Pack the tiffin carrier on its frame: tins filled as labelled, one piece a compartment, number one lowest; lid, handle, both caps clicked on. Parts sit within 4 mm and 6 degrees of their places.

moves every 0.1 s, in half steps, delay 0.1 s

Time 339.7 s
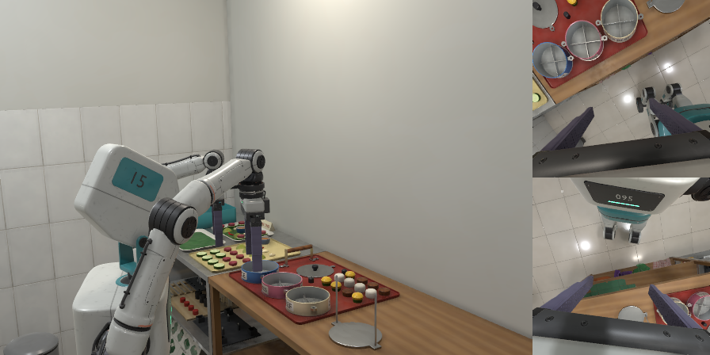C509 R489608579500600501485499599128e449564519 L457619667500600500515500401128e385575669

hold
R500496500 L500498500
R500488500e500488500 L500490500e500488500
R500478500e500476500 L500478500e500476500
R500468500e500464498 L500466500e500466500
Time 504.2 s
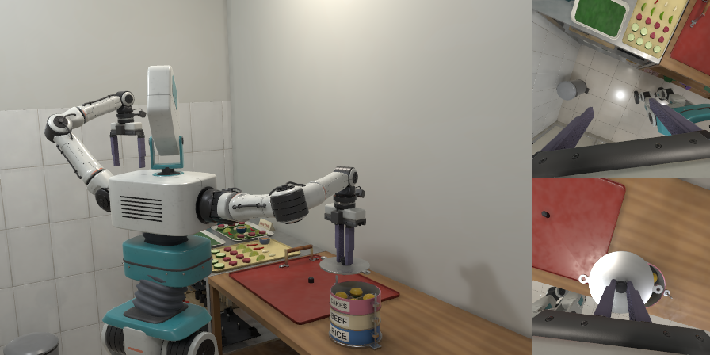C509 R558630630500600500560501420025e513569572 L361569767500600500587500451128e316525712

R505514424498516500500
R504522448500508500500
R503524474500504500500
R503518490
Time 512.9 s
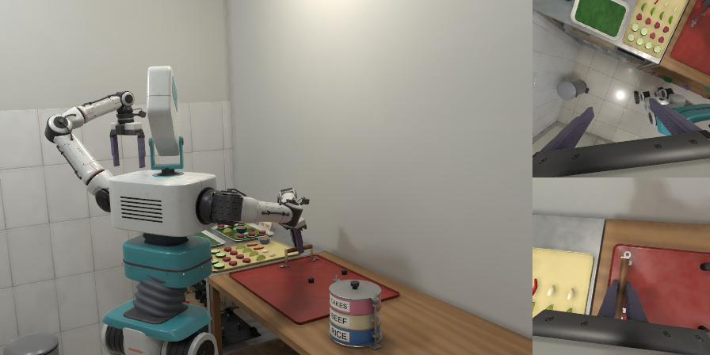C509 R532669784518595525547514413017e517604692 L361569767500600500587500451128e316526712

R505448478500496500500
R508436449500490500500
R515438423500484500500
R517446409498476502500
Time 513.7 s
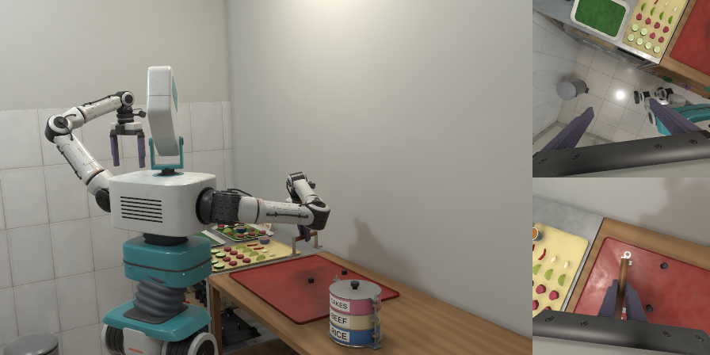C509 R538646753510595529571514431017e540599660 L361569767500600500587500451128e316526712

R518466399498468502500
R516468397498468502500
R516470395498468502500
R516472395498468502500
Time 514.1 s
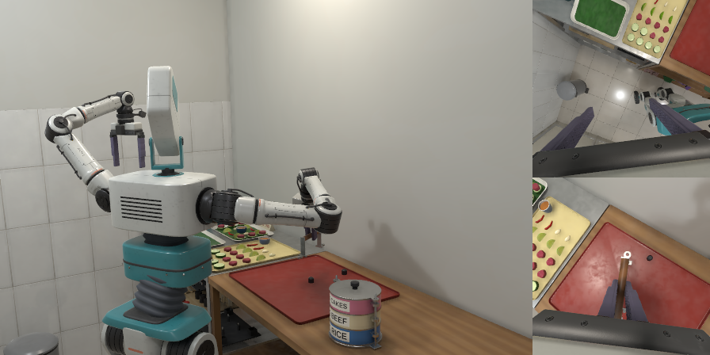C509 R542638730503595531585514449017e545595638 L361569767500600500587500451128e316526712

R518472395500468502500
R518474395500468502500
R518474395500468502500
R518476395498470500500
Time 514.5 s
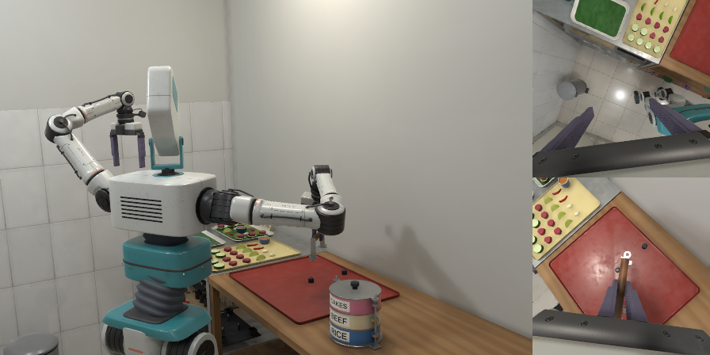C509 R545633710496595531594514468017e545591620 L361569767500600500587500451128e316526712

R518476393498470500500
R518478393498468502500
R518478393500468502500
R518480393500470500500
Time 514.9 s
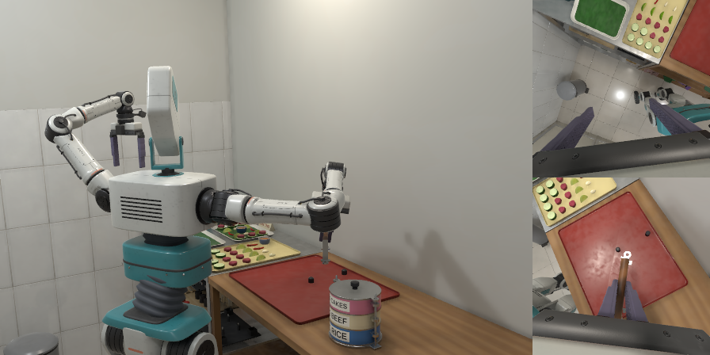C509 R550627684488595529599514494017e536580595 L361569767500600500587500451128e316526712

R518480393500470500500
R518482393498468500500
R518484393498468500500
R518486393498468500500e462488461
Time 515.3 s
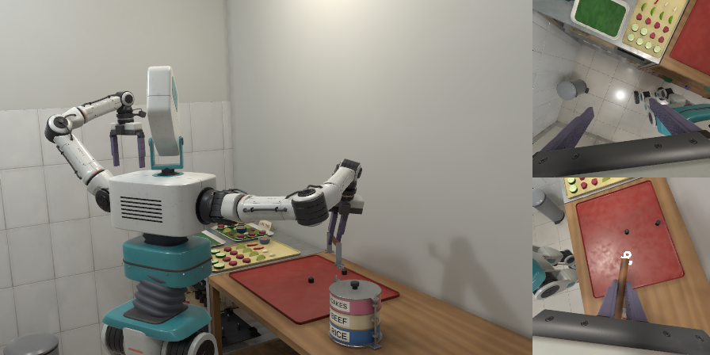C509 R554623661482595525598514517017e525573582 L361569767500600500587500451128e316526712

R518486393500468500500e467496468
R520488394500468500500
R520492394498470500500
R518498395498472500500e474480483
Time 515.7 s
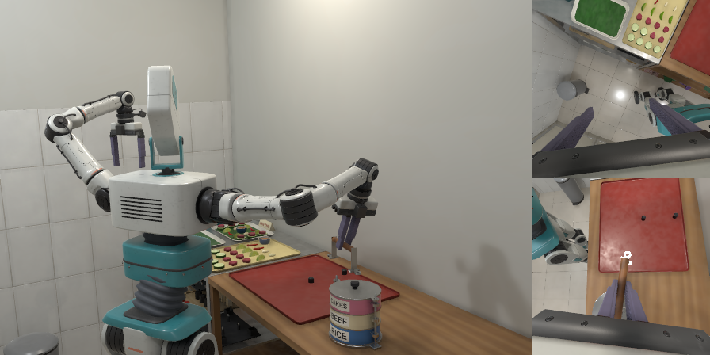C509 R558621640477595522592514537017e519572577 L361569767500600500587500451128e316525712

R517504405498478500500e471464487
R515508419498486500500e475462491
R511512443e485478494
R506516468
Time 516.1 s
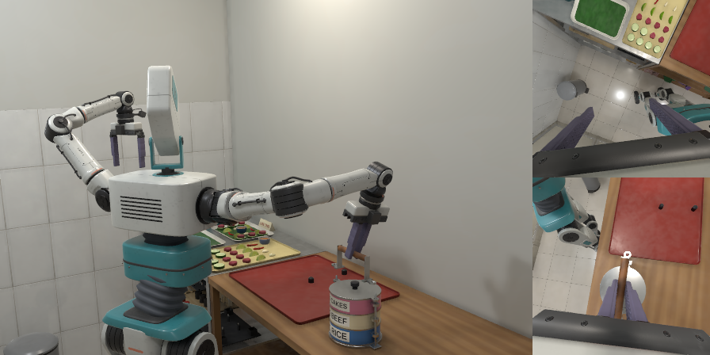C509 R561622620474595518586514549017e513565573 L361569767500600500587500451128e316525712

R504514486498498500500
hold
R500502500
hold
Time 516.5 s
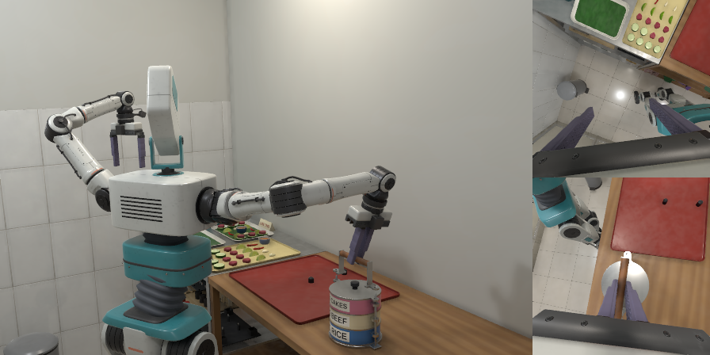C509 R562624618474595516586515550017e512565573 L361569767500600500587500451128e316525712

hold
hold
R500512500500500498500
R498522502
R498524502
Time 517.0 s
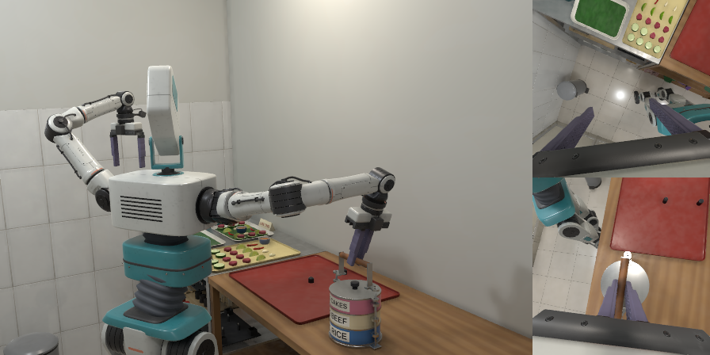C509 R562626618475595516586514550017e512565573 L361569767500600500587500451128e316525712

R500522500
R502520500
R500518500
R500512500
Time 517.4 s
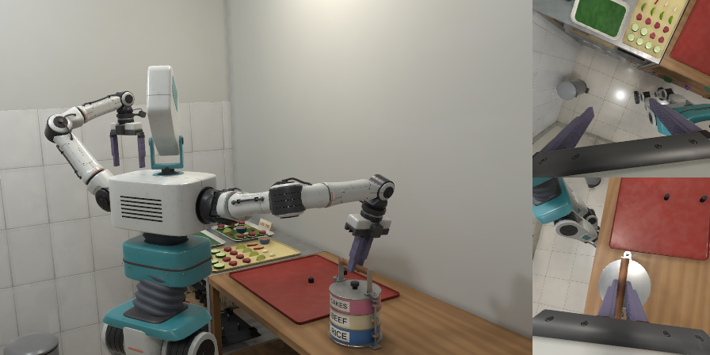C509 R562632618475595517586514550017e512566572 L361569767500600500587500451128e316525712

hold
hold
hold
R500504500500500500517
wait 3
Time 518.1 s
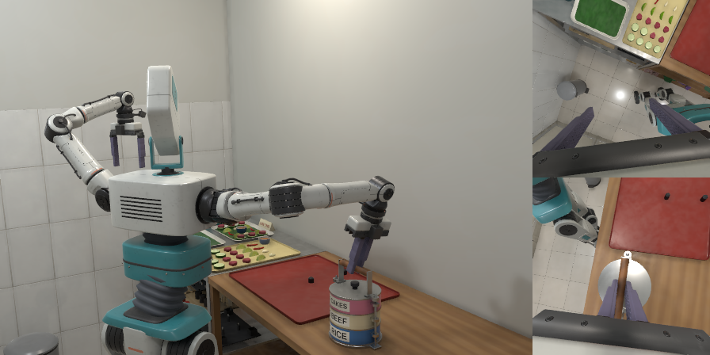C509 R562632618475595517586514550025e512566572 L361569767500600500587500451128e316525712

hold
hold
R500486500
R500466500
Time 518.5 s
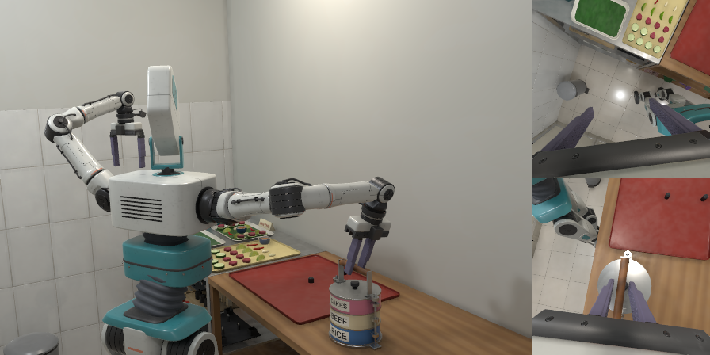C509 R562632618475595517586514550034e512566572 L361569767500600500587500451128e316525712

R502444502
R501428506e505478511
R504440531500494498500e516474520
R510470570500486496500
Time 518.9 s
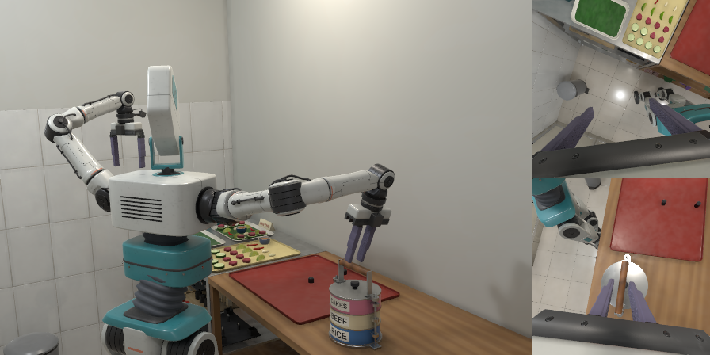C509 R562621618475595517586514549034e512563573 L361569767500600500587500451128e316525712

R513500594500476496500
R512518602501468494500
R508528602501464492500
R504534601503464490500
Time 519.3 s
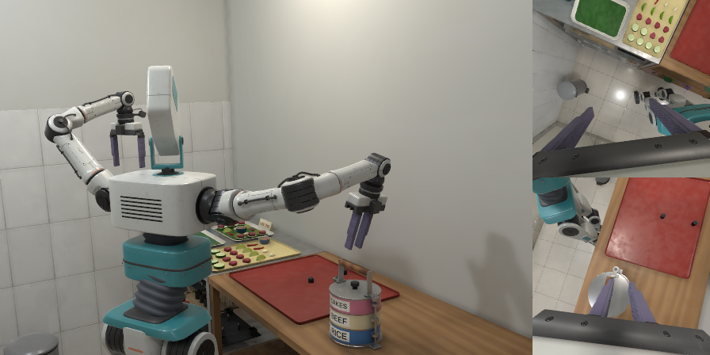C509 R564619639476596512574510566034e526567585 L361569767500600500587500451128e316525712

R500536601503464490500
R497538598501464490500
R493542598501464492500
R489544595503462492500
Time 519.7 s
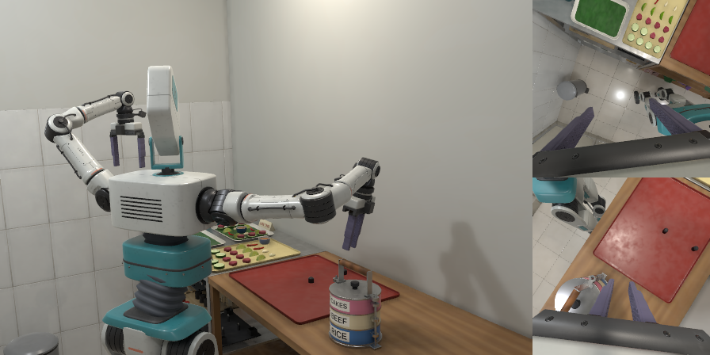C509 R564626659480598507557506582034e535577594 L361569767500600500587500451128e316525712

R485544595503462490500
R481544594501464490500e525554577
R477544594501464490500e519546579
R475546592503464490500
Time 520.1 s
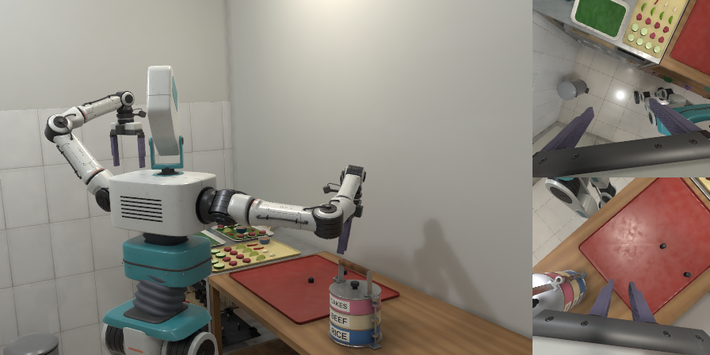C509 R561636680485599503531502595034e543591612 L361569767500600500587500451128e316525712

R470550589503464492500
R468550587501464492500
R464550584501464490500e500526570
R460550584503464490500e496522568
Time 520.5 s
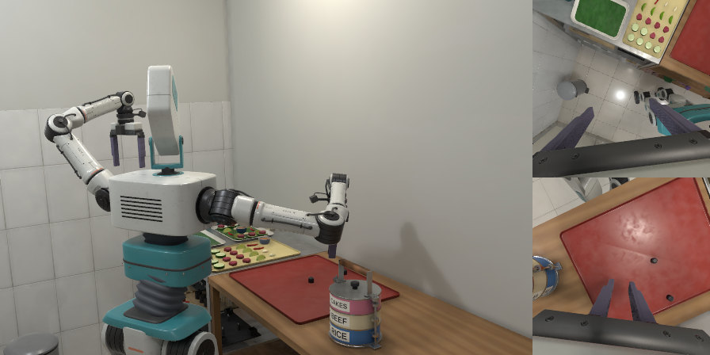C509 R553649702491600499500501600034e544602633 L361569767500600500587500451128e316525712

R458552582503464492500e490528567
R457554578503464492500e484534567
R460554568503470492500e483528558
R464548554501480494500
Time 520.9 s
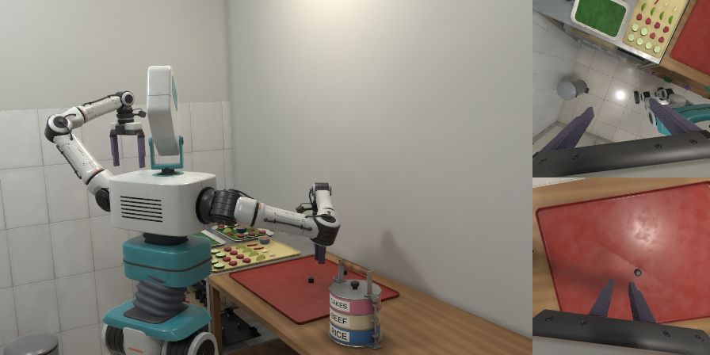C509 R545659718497600499476500597034e542607645 L361569767500600500587500451128e316525712

R473538539500488496500
R485530524
R493520509
hold
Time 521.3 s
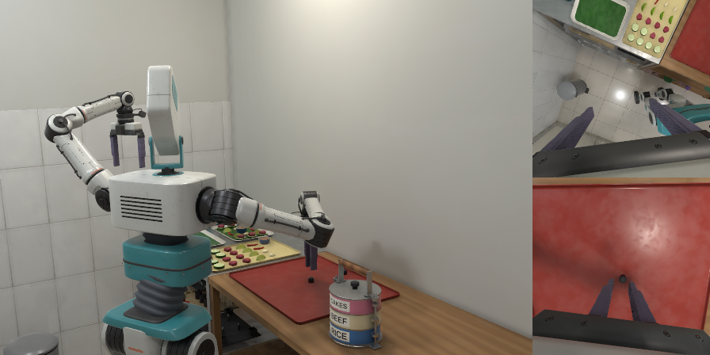C509 R539668727500600499466501594034e539611653 L361569767500600500587500451128e316525712

R500500500502500500500
hold
hold
hold
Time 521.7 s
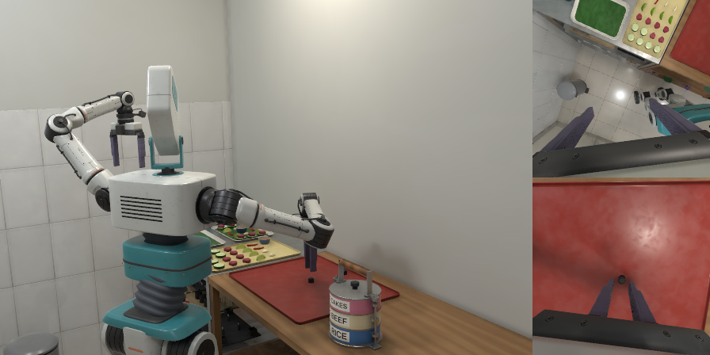C509 R539669727500600500466500594034e539611653 L361569767500600500587500451128e316525712

R500514502
R502528504
R502540502
R500546500
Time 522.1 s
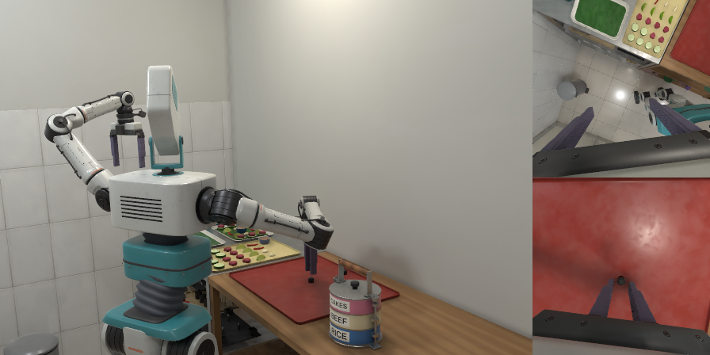C509 R539672727500600500466500594034e539612653 L361569767500600500587500451128e316525712

R500538500
R500524500
R500512500
hold
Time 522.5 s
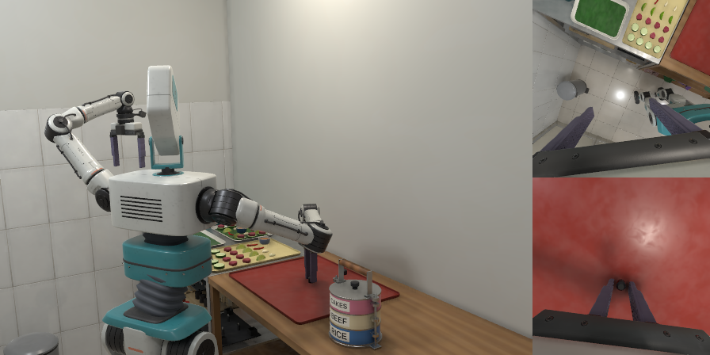C509 R539680727500600500466500594034e537615653 L361569767500600500587500451128e316525712

hold
R500500500500500500466
hold
hold
hold
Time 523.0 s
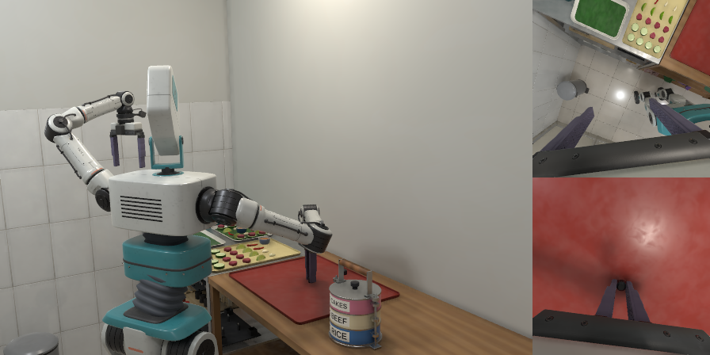C509 R539680727500600500466500594021e537615653 L361569767500600500587500451128e316525712

R500496500
R502476498
R509456493500502500500
R531444473500506500500
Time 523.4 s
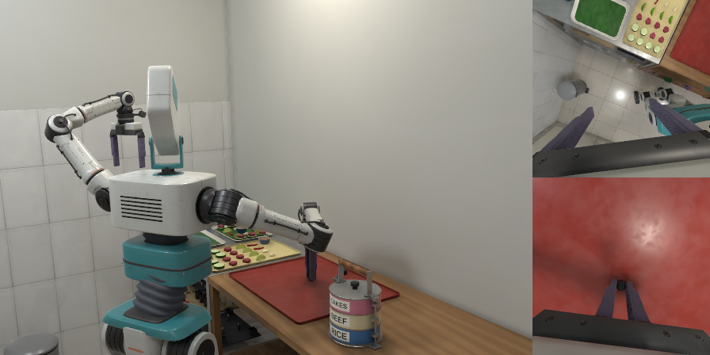C509 R540675727500600500467500594021e538613652 L361569767500600500587500451128e316525712

R554440454500512502500
R570444438500520502500
R572452432500524500500
R573456428498528500500
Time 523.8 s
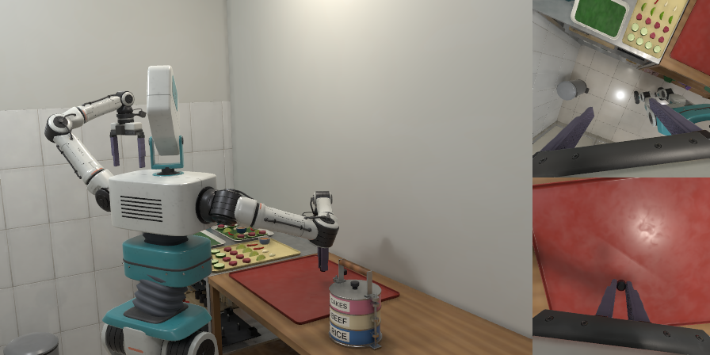C509 R554663714500600500479500598021e543606641 L361569767500600500587500451128e316525712

R573460426498530500500
R573462424500528500500
R570464421500528500500
R570466420498530500500
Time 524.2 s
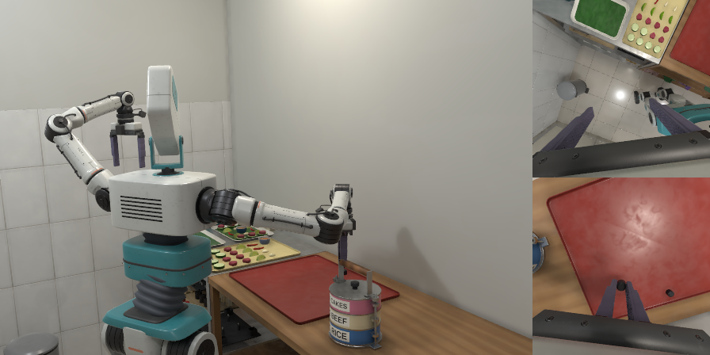C509 R568655700500600500499500600021e544601631 L361569767500600500587500451128e316525712

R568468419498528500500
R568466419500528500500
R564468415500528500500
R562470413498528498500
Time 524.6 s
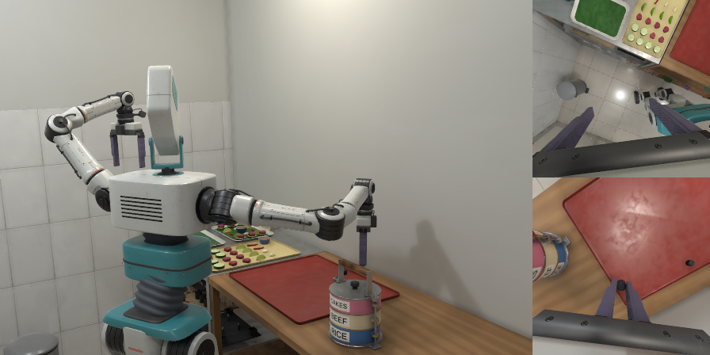C509 R585647679499600500523500597021e544594618 L361569767500600500587500451128e316525712

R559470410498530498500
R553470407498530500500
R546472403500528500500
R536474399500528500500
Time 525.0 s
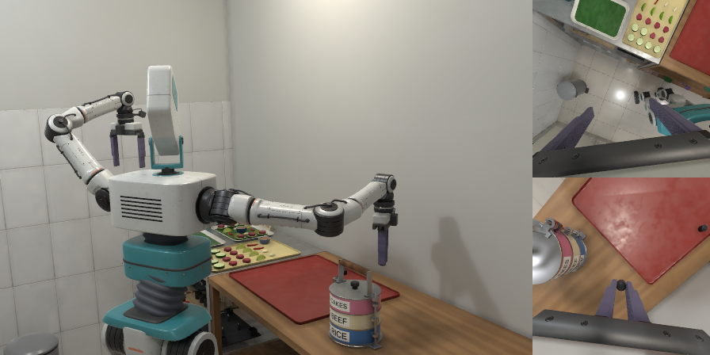C509 R595641662499600500542500591021e543590612 L361569767500600500587500451128e316525712

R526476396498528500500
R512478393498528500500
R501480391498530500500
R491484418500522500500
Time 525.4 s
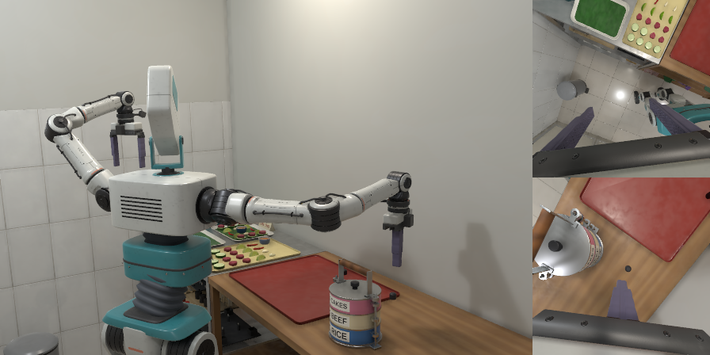C509 R600635635499600500563501578000e537580597 L361569767500600500587500451128e316525712

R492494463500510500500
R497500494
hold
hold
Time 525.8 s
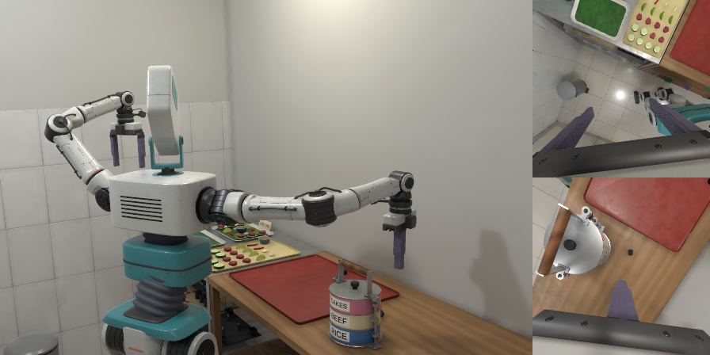C509 R599634631499600500566501575000e535577594 L361569767500600500587500451128e316525712

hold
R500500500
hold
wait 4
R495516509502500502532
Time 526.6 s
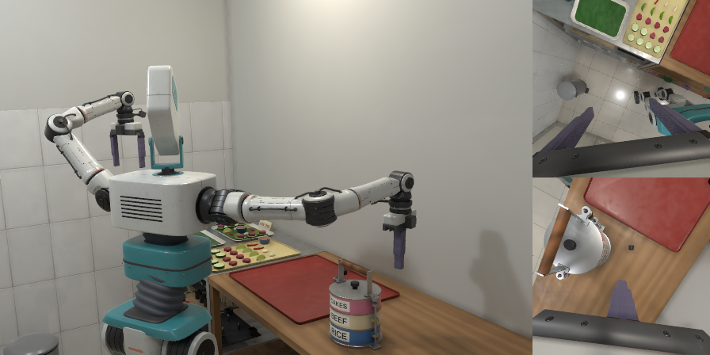C509 R599634631499600500566501575000e535577594 L361569767500600500587500451128e316525712

R488534519505498507500
R480552530513496514500
R475566539518496520500
R473574543519496524500
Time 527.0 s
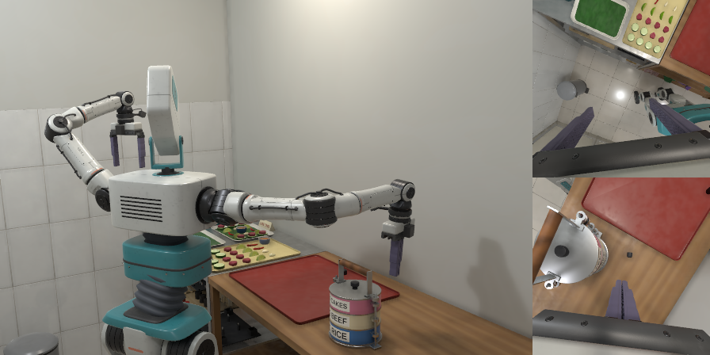C509 R595645637490599508565501576024e536579596 L361569767500600500587500451128e316525712

R471576545521496525500
R471572545521496525500
R473568541520494522500
R478558536516496518500
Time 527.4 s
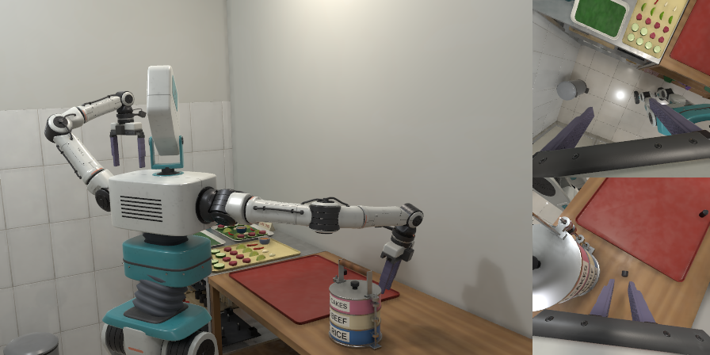C509 R588661647471593522561501579032e540587603 L361569767500600500587500451128e316525712

R483548528513498514500
R488532519507498509500
R493522509504498502500
R498510504
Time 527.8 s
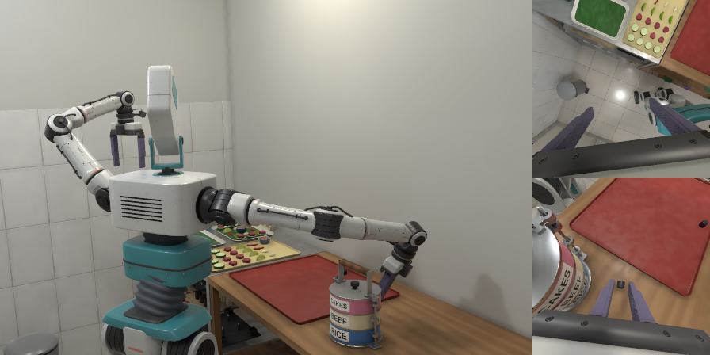C509 R586669651464589528560500580032e541593608 L361569767500600500587500451128e316525712

R500502500500500500500
hold
hold
hold
R500516500
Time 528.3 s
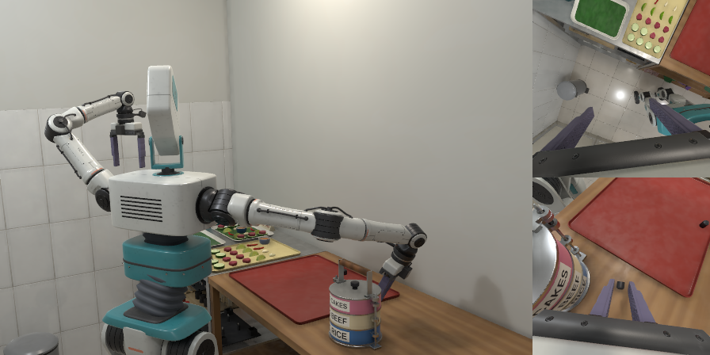C509 R586670651464589528560500580032e541593608 L361569767500600500587500451128e316525712

R502532500
R502540502
R500538500
R498530500
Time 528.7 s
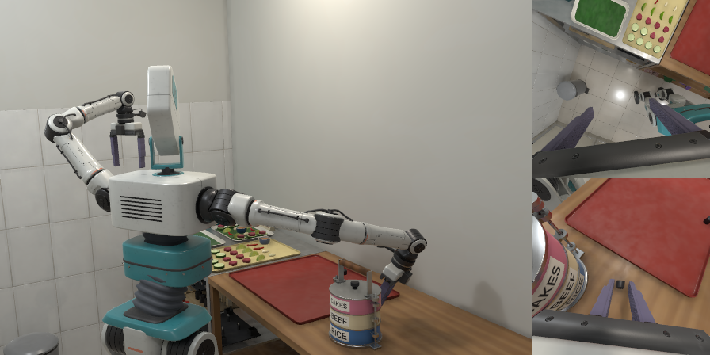C509 R586676651464589528560500580032e542597611 L361569767500600500587500451128e316525712

R500522500
hold
hold
hold
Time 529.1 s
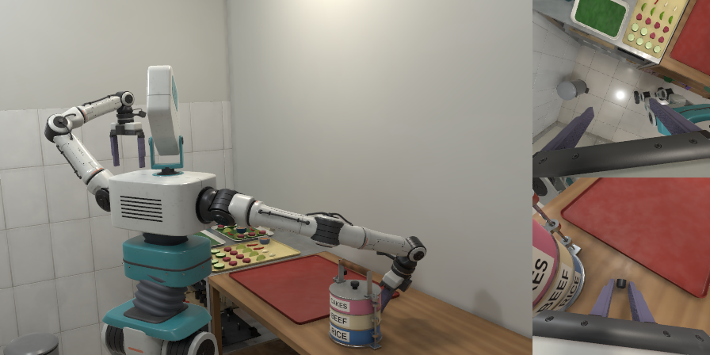C509 R586680651464589528560500580032e542598612 L361569767500600500587500451128e316525712

R500500500500500500468
hold
R500500500
hold
hold
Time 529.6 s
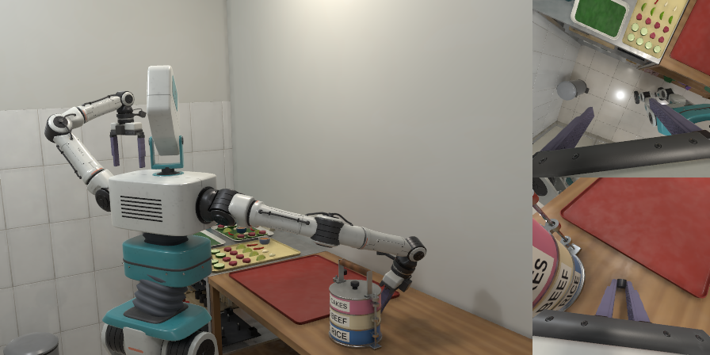C509 R586680651464589528560500580021e542598612 L361569767500600500587500451128e316525712

hold
R500498500
R502484502
R504470504498500498500
R504470504493500491500
R504478502490500485500
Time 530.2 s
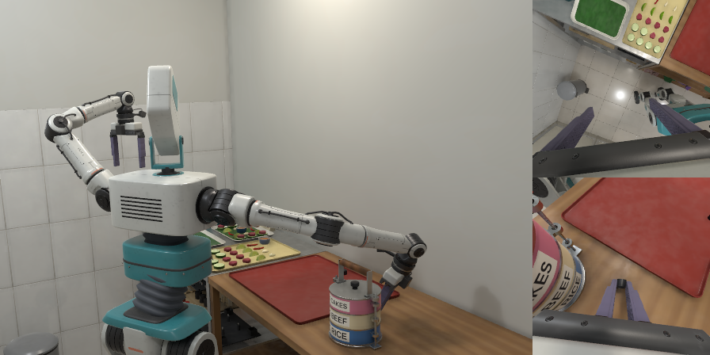C509 R586677652464589527560500580021e542596611 L361569767500600500587500451128e316525712

R502484502484498478500
R502486502481498474500
R500484502481498472500
R502484502481498472500
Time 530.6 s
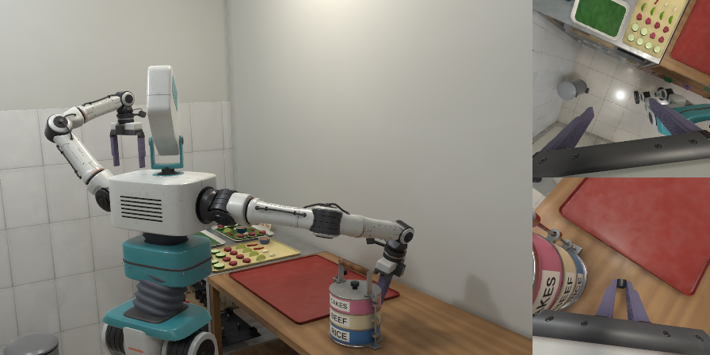C509 R587672652482597514559500581021e539586601 L361569767500600500587500451128e316525712

R502486502481498472500
R502484504481498470500
R502484502479498469500
R502486502479498471500
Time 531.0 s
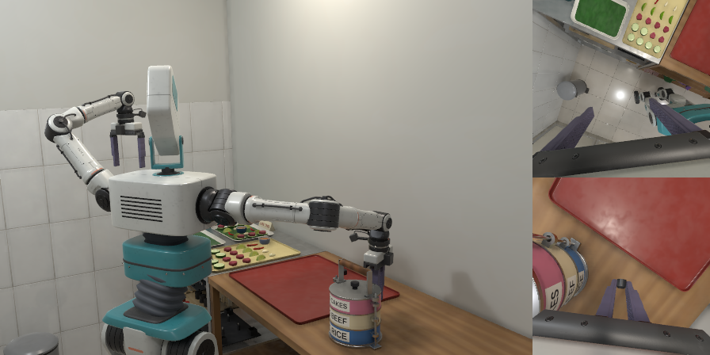C509 R587669653505600499558498582021e537582598 L361569767500600500587500451128e316525712

R502492500479498471500
R500500498479498471500
R500508498479498471500
R498514498479498471500
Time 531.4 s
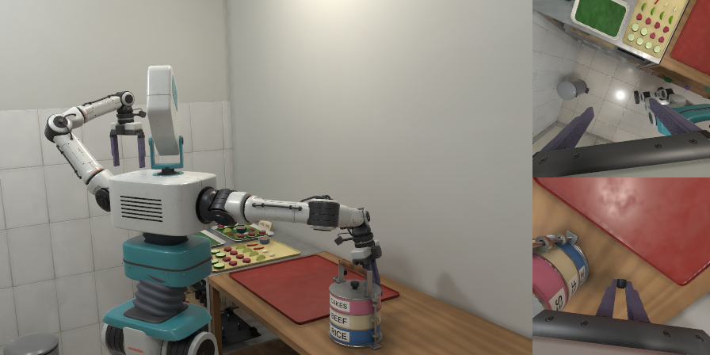C509 R587668653527595484556498583021e538584599 L361569767500600500587500451128e316525712

R498516498479498469500
R498516496479498469500
R498516496479498469500
R500514498479498469500
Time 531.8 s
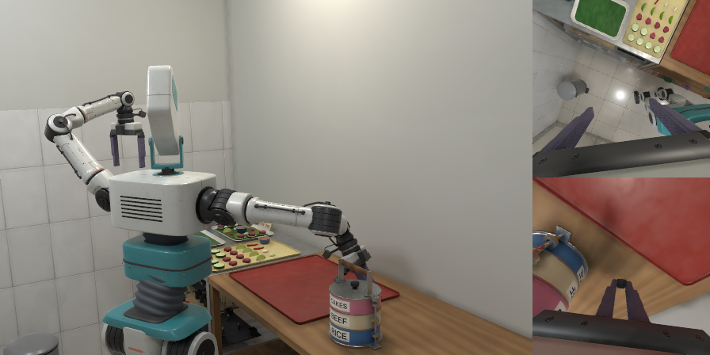C509 R587671652545585472555499584021e539589603 L361569767500600500587500451128e316525712

R500514498479498471500
R498514498479500471500
R498516496481500474500e504544537
R498518498484498478500
